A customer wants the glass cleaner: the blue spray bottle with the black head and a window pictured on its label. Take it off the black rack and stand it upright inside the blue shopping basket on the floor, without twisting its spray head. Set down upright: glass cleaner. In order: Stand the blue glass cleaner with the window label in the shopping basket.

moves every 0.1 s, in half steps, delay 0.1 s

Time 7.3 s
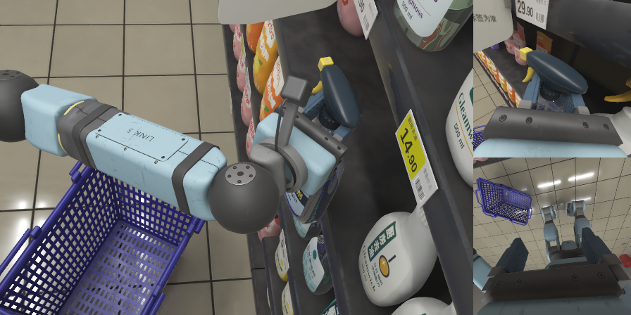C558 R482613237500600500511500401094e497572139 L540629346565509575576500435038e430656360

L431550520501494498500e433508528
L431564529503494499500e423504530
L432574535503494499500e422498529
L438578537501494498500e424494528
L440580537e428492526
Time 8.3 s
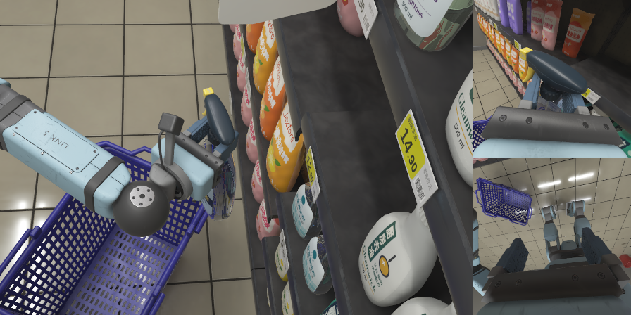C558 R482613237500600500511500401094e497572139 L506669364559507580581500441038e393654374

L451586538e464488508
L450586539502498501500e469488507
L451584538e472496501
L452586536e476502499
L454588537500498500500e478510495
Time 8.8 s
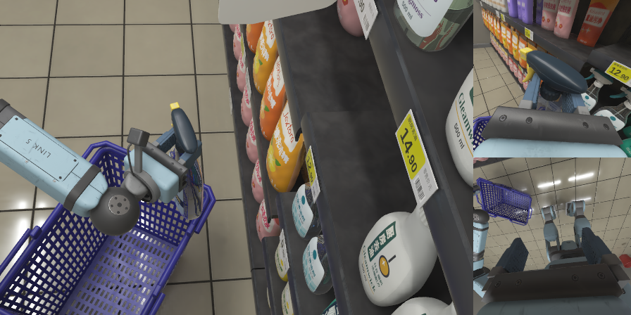C558 R482613237500600500511500401094e497572139 L493694374558506581581500442038e383652375

L456588538e483514493
L456588538501498503500e487518491
L456588536e487524486
L457588534500498500500e490528484
L457590534500498500500e494532481
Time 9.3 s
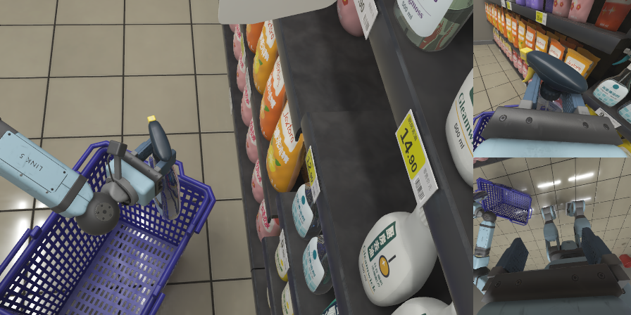C558 R482613238500600500511500401094e497572139 L481719385557506582582500443038e378656373

L460592533e496538478
L461594532e498542474
L461592532e501544471
L464592531e509548466
L466596527e514552460
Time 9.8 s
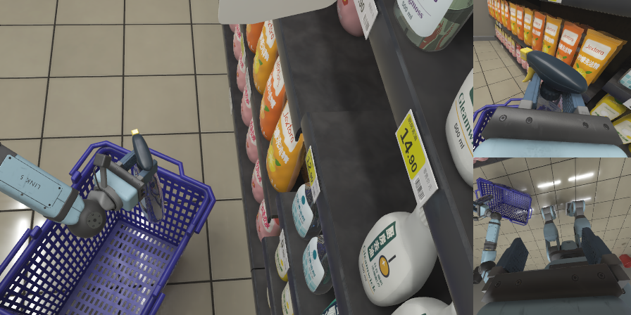C558 R482613238500600500511500401094e497572139 L470746395557506582582499443038e377667366

L469596525e521556455
L473594522e529562449
L477586518500498500500e537558447
L483576511
L492552507500500500500
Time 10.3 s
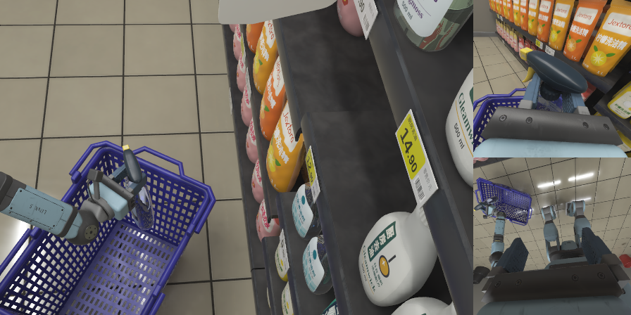C558 R482613238500600500511500401094e497572139 L462772401556505582583500444038e384683352

L496530503
hold
L501500498
hold
hold
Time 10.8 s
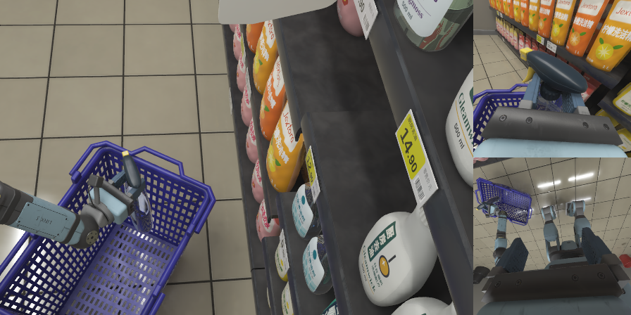C558 R482613237500600500511500401094e497572139 L462779402556506582582500443038e390689345

hold
hold
L500494500
L499494497
hold
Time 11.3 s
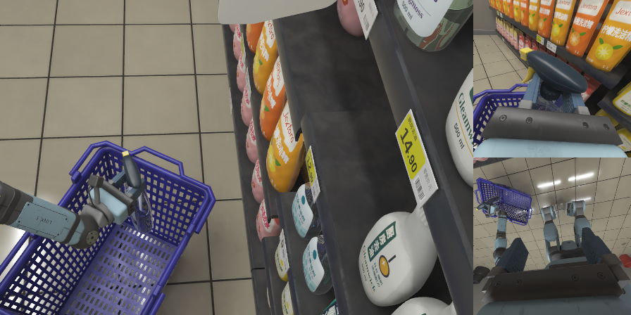C558 R482613238500600500511500401094e497572139 L462778402556506582583500443038e389689345

hold
hold
L500498500
R498506499e500506500 L500504500e499506502
R498514499e500514500 L500510500e499514502
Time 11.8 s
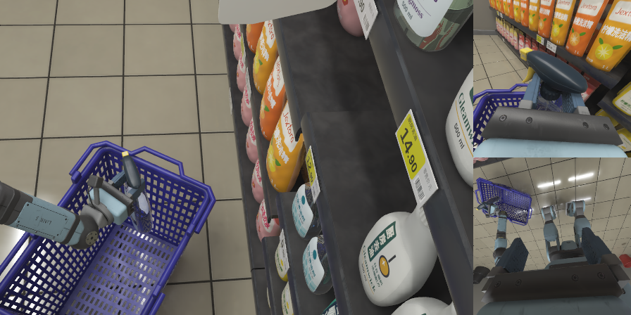C558 R482613238500600500511500401094e497572139 L461779401556505582582500443038e389689345

R501522498e500522500 L500518500e498520504
R501526498e500528500 L500524500e499526502
R501532498e500534500 L500530500e499534502
R498540499e500540500 L500538500e501538498
R498546499e500544500 L501544498e505544496
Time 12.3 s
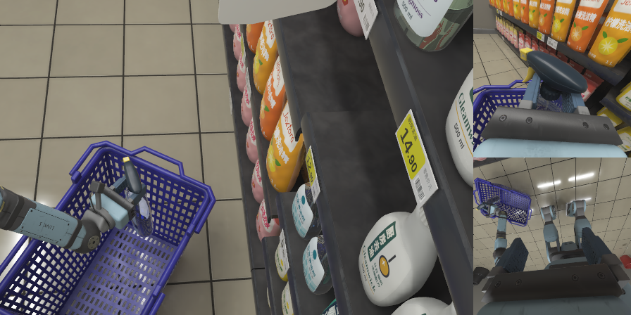C558 R482621237500600500511500401094e497579139 L461786401556505582583500444038e389695345

R500552500e502546501 L501548498e507548490
R501546498e500542500 L500542500e502544496
R499540497e500542500 L499538502e499540502
R499538497e500542500 L499536502e498538504
R498542499e500542500 L500540500e500542500
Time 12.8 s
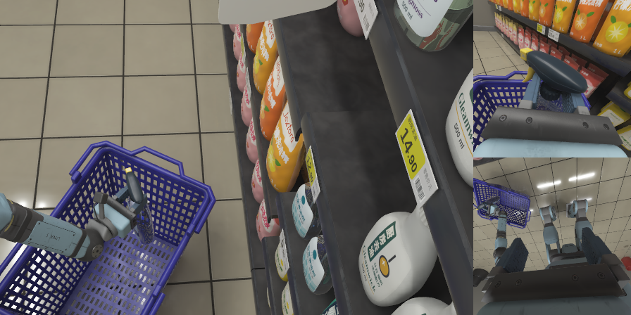C558 R482634237500600500511500401094e497591139 L462799401556505582582500443038e391708344

R500542500e500542500 L500540500e500542500
R500542500e500542500 L501540498e500542500
R501538498e500540500 L500536500e495538504
R499540497e500542500 L498536499e496540503
R499540497e500540500 L498536499e499538502
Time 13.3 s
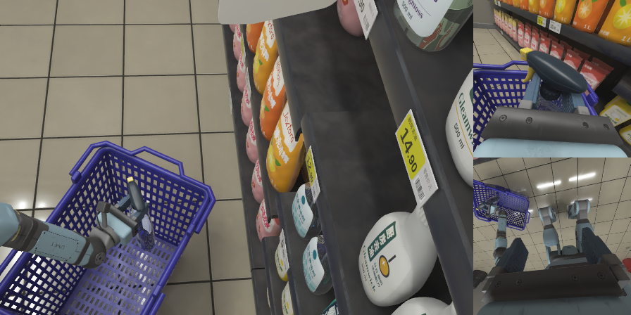C558 R482645238500600500511500401094e497603139 L462811401556506582583500444038e391720344

R498538499e500538500 L500536500e499538502
R500540500e500540500 L502538501e500540500
R500540500e500540500 L500538500e499540502
R501542498e500542500 L500538500e500540500
R499540497e500540500 L500536500e500540500
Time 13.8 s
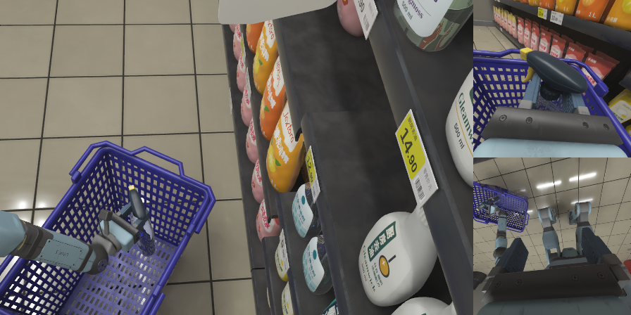C558 R482657238500600500511500401094e497614139 L462822401556506582583500443038e391731344

R498538499e500540500 L501536498e499538502
R498538499e500540500 L500536500e495538504
R500540500e500542500 L499538502e496540503
R501542498e500542500 L500540500e500542500
R501544498e500542500 L500540500e501542498
